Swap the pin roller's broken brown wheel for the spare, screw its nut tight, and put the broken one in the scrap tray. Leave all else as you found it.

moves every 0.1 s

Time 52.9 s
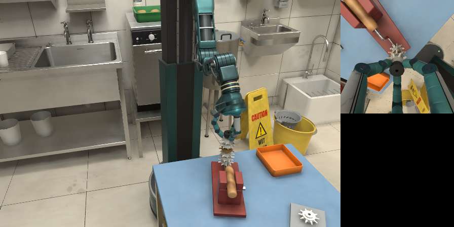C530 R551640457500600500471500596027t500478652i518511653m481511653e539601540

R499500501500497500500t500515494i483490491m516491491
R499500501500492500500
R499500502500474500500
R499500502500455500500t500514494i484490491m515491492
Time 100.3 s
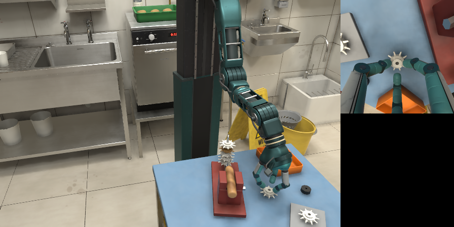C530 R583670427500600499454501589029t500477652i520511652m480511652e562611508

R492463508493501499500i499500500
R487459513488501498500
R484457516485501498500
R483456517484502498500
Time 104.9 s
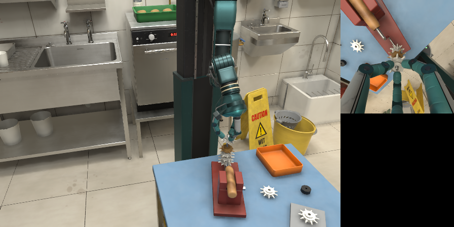C530 R551639456500600500465500594020t500483652i517510653m483510653e554616528

R498466499498500500500
R496470497496500500500
R490483493491500502500
R484497490486500503500
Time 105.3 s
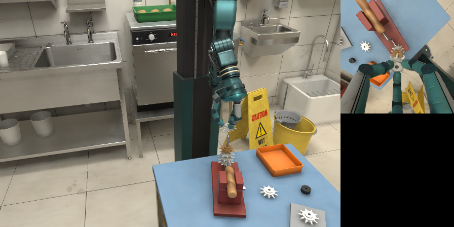C530 R548627454498600492465507593020t500483652i517510653m483510653e553615523

R481505489483500504500
R479507488482501504500
R477512485483501504500
R475518482486500504500
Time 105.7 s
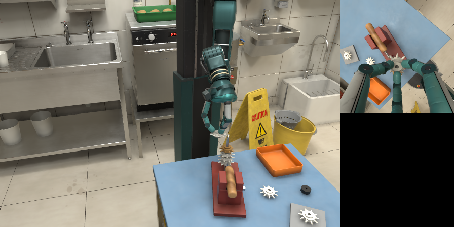C530 R540629449493595470465526590020t500483652i517510653m483510653e554617535

R472527480493500502500
R470534478501500499500
R472537478509500498500
R475538480515501497500
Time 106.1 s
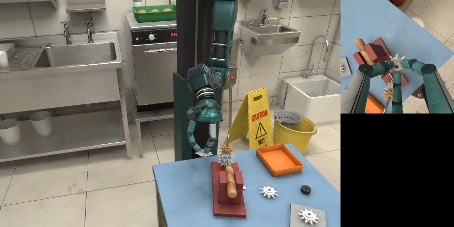C530 R527644439493594468465528589020t500483652i517510653m483510653e551616530

R477537482518501496500
R479535484518500496500
R483535487515500497500
R486535489512500498500
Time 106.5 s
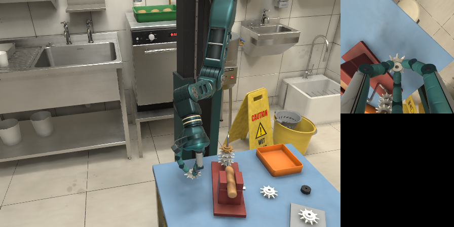C530 R518660433499600493466506594020t500483652i517510653m483510653e542611512

R492534494507500499500
R497531498
R500524501500500500500
R501516501
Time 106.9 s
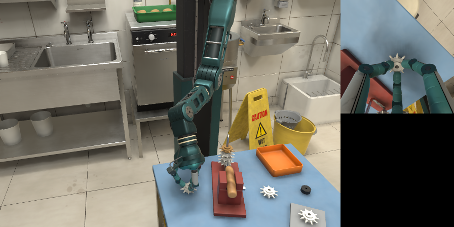C530 R515673431500600500466500594020t500483652i517510653m483510653e539608507

R501508500
R500503500
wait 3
Rt500504497i493496496m507496496
Rt500499499i498499498m502499498
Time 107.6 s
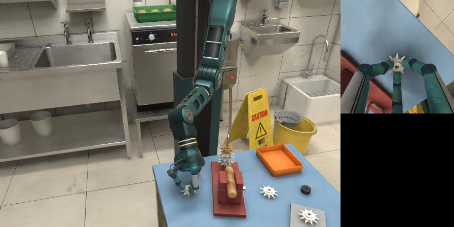C530 R515675431500600499466500594020t500483652i517510652m483510652e539608506

Rt500495500i502501500m498501500
Rt500494501i503502500m497502500
Rt500495501
R501499500t500498501
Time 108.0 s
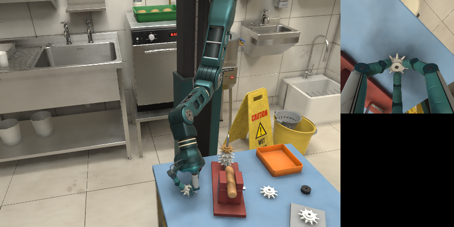C530 R515676431500600500466500594028t500477652i519511652m481511652e539608507

R501490500m498501501
R500479500t500501500m500500501
R502471502498500501500
R506467505495500501500i499500500
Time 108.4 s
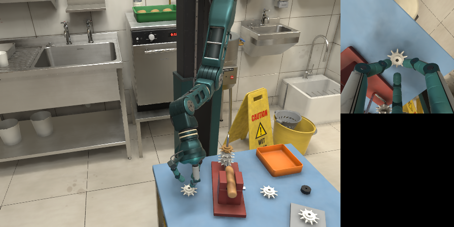C530 R516666432499600497466502594029t500478653i520511652m480511653e540609508

R512462509491500502500
R516458513487500503500m500500499
R519456515484500503500
R520456515484499503500
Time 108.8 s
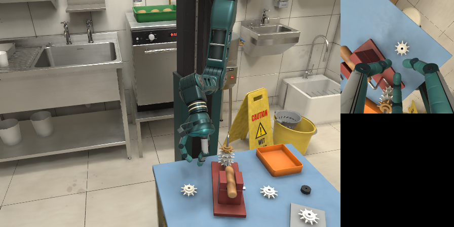C530 R523647437495597477466520592028t500478653i519511652m481511652e547614521

R520457516485499503500
R521458516487500503500
R525463518492500502500
R528470519
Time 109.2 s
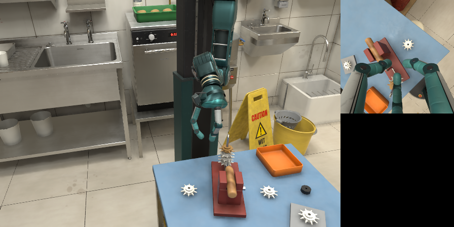C530 R531632443491592462464533587028t500478653i519511652m481511652e553617533

R527483518505500499500
R525495517512499497500
R522504514516499496500
R519508511517500496500
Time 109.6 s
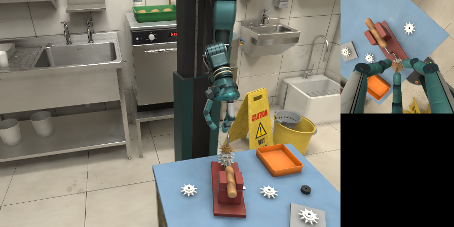C530 R543628451494597475464521591028t500478653i519511652m480511652e554616532

R518509510516500496500
R516508510515500496500
R512507509512500497500
R509505506508500498500
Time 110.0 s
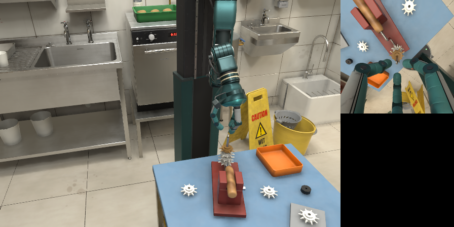C530 R550632456500600498465502594028t500478653i519511652m480511652e553616525

R505502503504500499500
hold
hold
hold
R500510500
